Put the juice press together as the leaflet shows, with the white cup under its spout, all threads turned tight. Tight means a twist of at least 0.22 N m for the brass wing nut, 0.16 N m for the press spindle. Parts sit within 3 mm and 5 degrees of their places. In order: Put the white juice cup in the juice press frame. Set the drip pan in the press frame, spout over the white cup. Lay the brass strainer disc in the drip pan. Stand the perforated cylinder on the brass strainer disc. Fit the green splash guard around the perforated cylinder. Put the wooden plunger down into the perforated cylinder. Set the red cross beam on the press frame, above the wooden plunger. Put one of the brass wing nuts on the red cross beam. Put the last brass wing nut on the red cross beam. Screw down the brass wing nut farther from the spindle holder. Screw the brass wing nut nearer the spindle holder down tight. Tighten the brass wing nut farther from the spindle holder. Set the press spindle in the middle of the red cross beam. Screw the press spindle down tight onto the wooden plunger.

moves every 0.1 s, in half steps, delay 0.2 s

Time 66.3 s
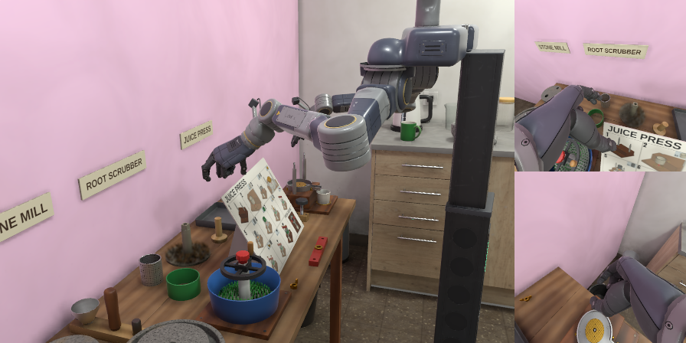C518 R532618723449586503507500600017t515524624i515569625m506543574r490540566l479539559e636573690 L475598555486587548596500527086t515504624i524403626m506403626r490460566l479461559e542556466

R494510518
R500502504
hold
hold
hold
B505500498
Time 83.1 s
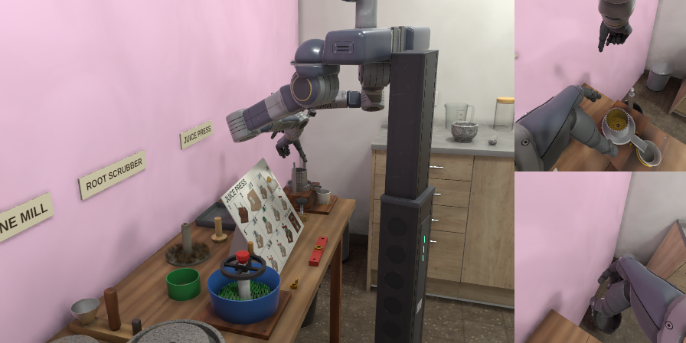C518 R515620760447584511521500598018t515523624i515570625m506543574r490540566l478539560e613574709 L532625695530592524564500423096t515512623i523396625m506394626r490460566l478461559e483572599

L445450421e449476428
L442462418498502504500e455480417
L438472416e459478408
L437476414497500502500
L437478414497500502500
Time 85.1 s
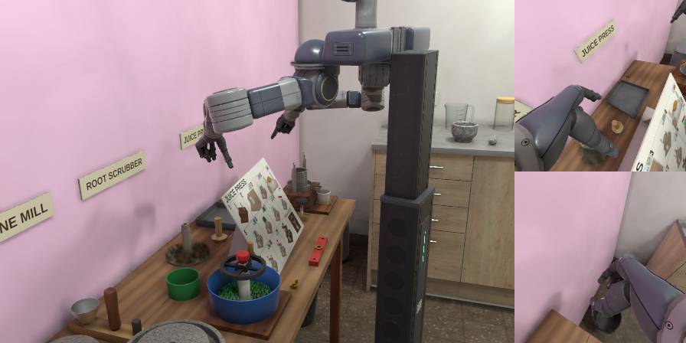C518 R515620760447584511521500598018t515523624i515570625m506543574r490540566l478539560e613574709 L463607608522596517561500421096t515512623i523399626m506394625r490460566l478461559e489547501

L438546427498502504500e526532485
L440548428
L443550429497502502500
L449554428498502504500
L459558424498500504500e521538497
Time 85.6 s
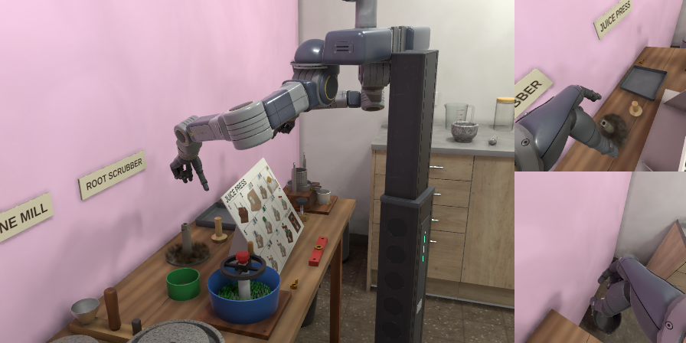C518 R515620760447584511521500598018t515523624i515570625m506543574r490540566l478539560e613574709 L445620588520597516561500421096t515512623i523399626m506394625r490460566l478461559e496557497

L472562419498500504500
L484566419
L497568421
L505570421497502502500
L511570422e531532501
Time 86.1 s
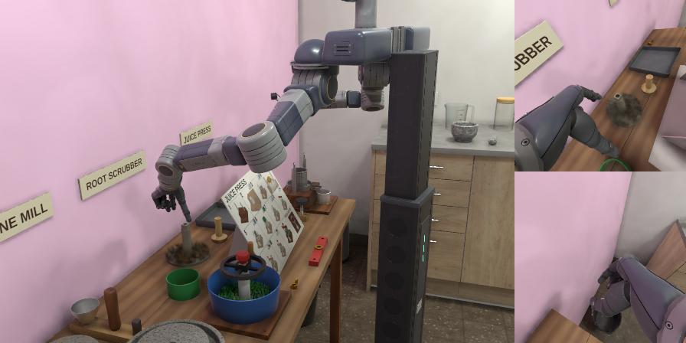C518 R515620760447584511521500598018t515523624i515570625m506543574r490540566l478539560e613574709 L437637567519597514560500420096t515512623i523399626m506394625r490460566l478461559e505569496

L512570424e530530504
L512564429499500503500e525532507
L513556437
L509542451
L506530467498500501500
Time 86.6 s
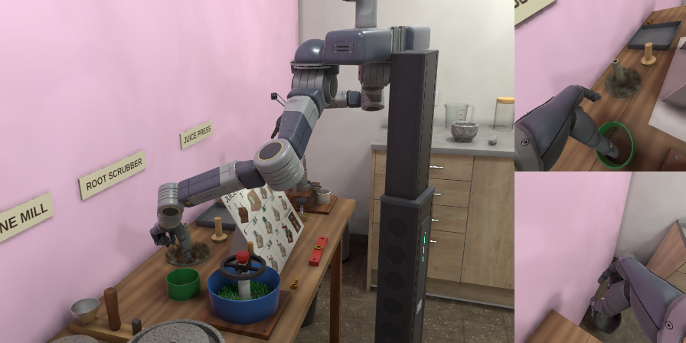C518 R515620760447584511521500598018t515523624i515570625m506543574r490540566l478539560e613574709 L439656546517598513560500420096t515512623i523399626m506394625r490460566l478461559e513579498

L504514484
hold
L502498499
hold
hold
hold
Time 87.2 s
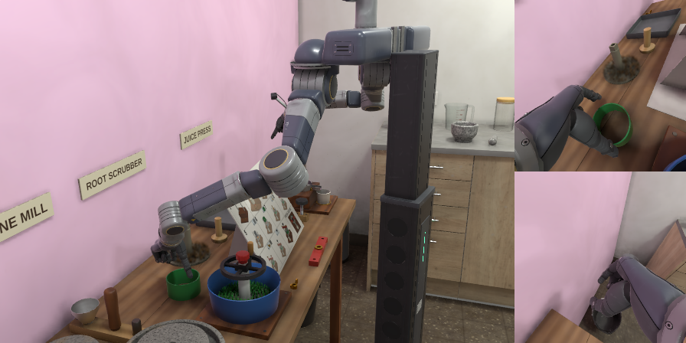C518 R515620760447584511521500598018t515523624i515570625m506543574r490540566l478539560e613574709 L440661540517598512560500420096t515512623i523399626m506394625r490460566l478461559e514581499

hold
L503500501
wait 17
L503512501
L505526501
L505532501
L504530500
L503524501
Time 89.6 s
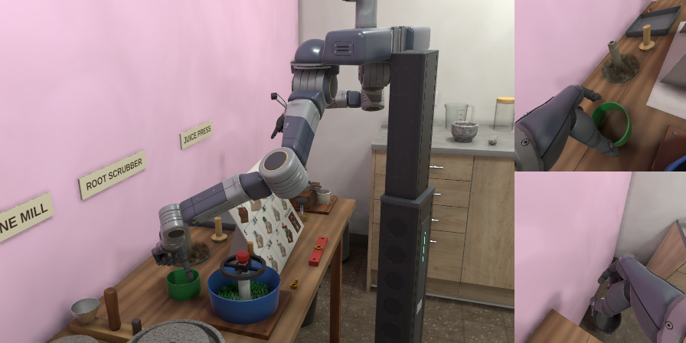C518 R515620760447584511521500598018t515523624i515570625m506543574r490540566l478539560e613574709 L441665541517598512560500420096t515512623i523399626m506394625r490460566l478461559e514583501

L504518502e492504507
L504510500
hold
hold
Li501494498
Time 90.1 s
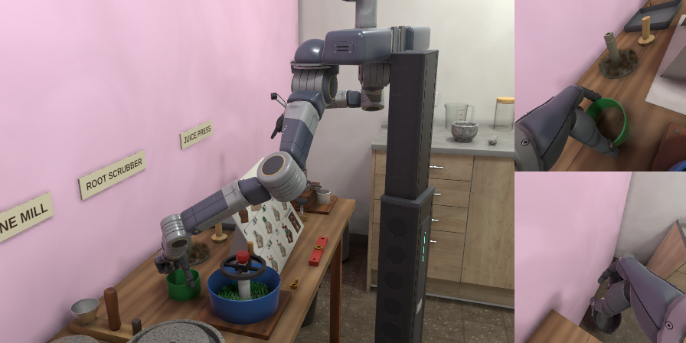C518 R515620760447584511521500598018t515523624i515570625m506543574r490540566l478539560e613574709 L441670541517598512560500420096t515512623i523399626m506394625r490460566l478461559e513585502

hold
Lt500490502i501504500m500507500
Li500510501m500512500
Lt500492501
Lt500494502i499499500m500498500
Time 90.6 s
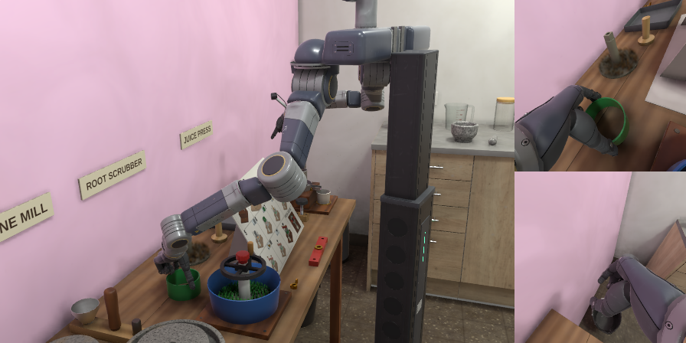C518 R515620760447584511521500598018t515523624i515570625m506543574r490540566l478539560e613574709 L441670541517598512560500420093t515508624i524399626m506400625r490460566l478461559e513585502

Lt501485503i499499501m500499501r500500497l500500498
Lt501478503i499504502m500503501l501500497
Lt500482502i499510502m500507500r500500497
Lt500486501i499512503m500509500r500500497l501499498
Lr500500497l501499498
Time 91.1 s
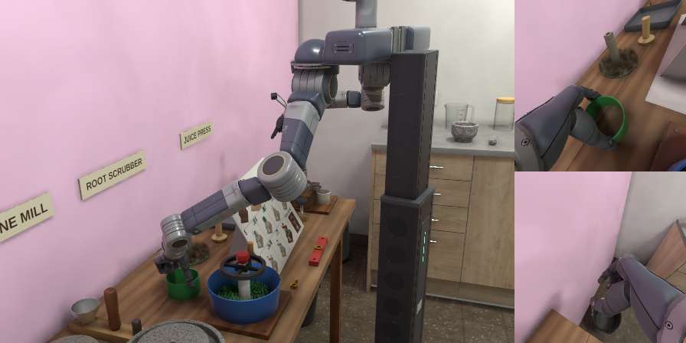C518 R515620760447584511521500598018t515523624i515570625m506543574r490540566l478539560e613574709 L441670541517598512560500420091t515503625i524397625m506399626r490460563l479461556e513585502

Lt500485502l500500498
Lt500484502r500500497l500500498
L501490502
L503470505i500509502r500499497l500499498
L509446511500502500500
L515424522e513462467
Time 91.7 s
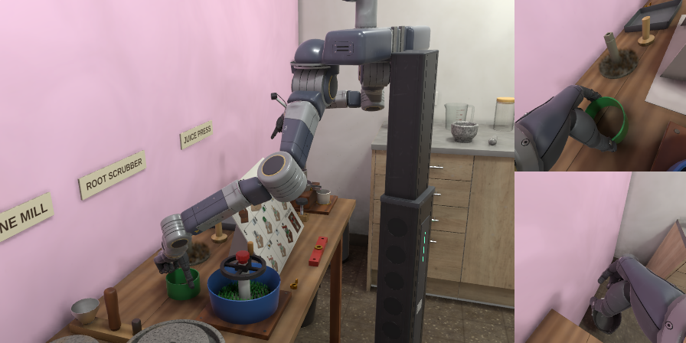C518 R515620760447584511521500598018t515523624i515570625m506543574r490540566l478539560e613574709 L441669541517598512560500420091t515505625i524398626m506400625r490460559l479460553e513584501

L518414536500504500500r499499499l500499498e511454466
L521414553500506500500e503454473
L521422569500506500500e492460482
L519438581502506499500i499509502r500499499e479466491
L516450592502506499500
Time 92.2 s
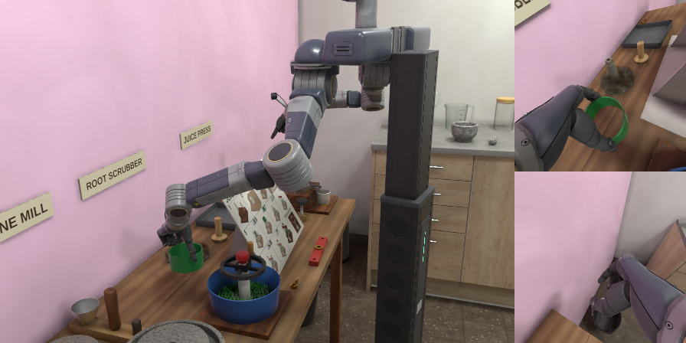C518 R515620760447584512521500598018t515523624i515570625m506543574r490540566l478539560e613574709 L445648551517598511557500418091t515505625i524399626m506400625r490458557l478458551e515573493

L514460598500506500500
L515466599500506500500e447482516
L516468601502506499500e439480523
L516468601502506499500e434480530
L516468601501508502500e431482540
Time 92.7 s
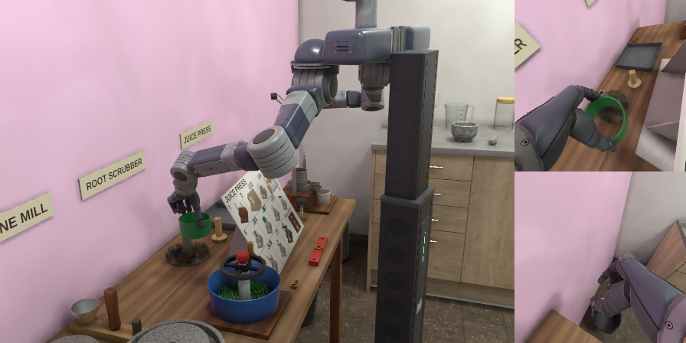C518 R515620760447584511521500598018t515523624i515570625m506543574r490540566l478539560e613574709 L449636577518598510552499415091t515505625i524399626m506400625r490458556l478458551e503566496

L514466600501508502500e430484547
L516468601500506500500e431486553
L518470600500506500500e434486558
L523470600503506501500e439486562
L524470599503506501500e442486568
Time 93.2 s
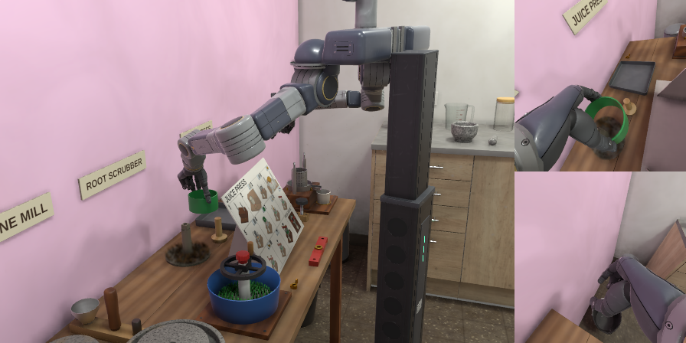C518 R515620760447584511521500598018t515523624i515570625m506543574r490540566l478539560e613574709 L453628605519598509546499411091t515505625i524399626m506400625r490458556l478458551e484561509

L529472599500506500500e446490575
L532474597500506500500e452492581
L537476597500506500500e456490585
L540480595501508502500e463494585
L545480594503508501500e470494589
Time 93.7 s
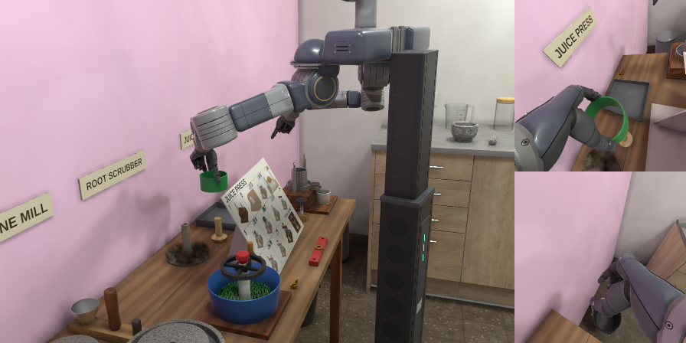C518 R515620760447584511521500598018t515523624i515570625m506543574r490540566l478539560e613574709 L460621632519598508540499409091t515505625i524399626m506400625r490458556l478458551e470558530

L546480593502506499500e475492590
L552482590500506500500
L555486588501506502500
L559488586501508502500e496498594
L564490583500508500500e501494591
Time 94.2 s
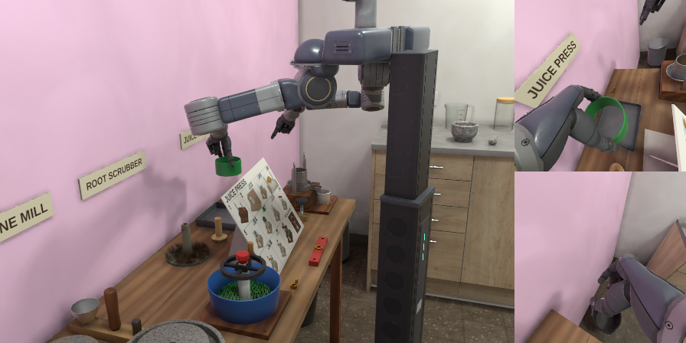C518 R515620760447584511521500598018t515523624i515570625m506543574r490540566l478539560e614574709 L472616658520598506534499406091t515505625i524399626m506400625r490458556l478458551e464556554

L566492580500506500500e509496592
L570494578503506501500e516498592
L571494577503506501500e522500591
L573494576502506499500e528498590
L573496576500506500500
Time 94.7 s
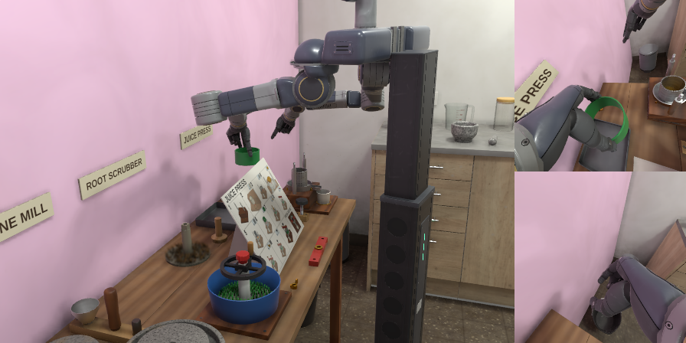C518 R515620760447584511521500598018t515523624i515570625m506543574r490540566l478539560e614574709 L490615681520598505528500404091t515505625i524399626m506400625r490458556l478458551e467555580

L573496576501506502500
L576500572502506499500e548506581
L578506564502508499500e552504574
L584516551e554508566
L591528534501506502500e552512555
